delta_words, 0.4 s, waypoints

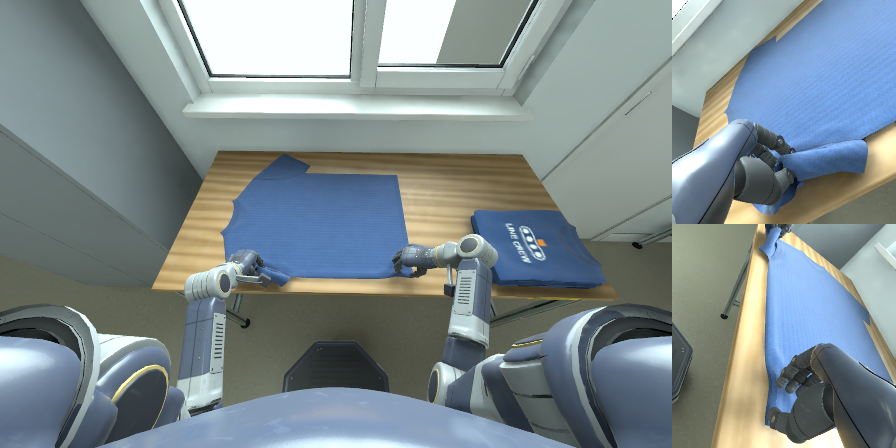R 227 687 276, 1 100 -1, -90 1 43, 26, tips 16 27 124, 21 67 125, 4 68 125, -13 70 122, -27 72 109. L -252 671 267, 0 100 0, 0 0 -100, 0, tips 20 -47 121, 30 -56 126, 4 -51 124, -12 -48 122, -28 -49 110. Base. Head 0 56. Camera 1519, 0 83 56, 100 0 0

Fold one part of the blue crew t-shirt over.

R left 1 down 1 near 3 ccw 13 open 5t500498501i500502500m500501500r500501500l500500500 L right 0 tipaway 0t500476486i489519491m501507496r500500500l500500500 B500500500
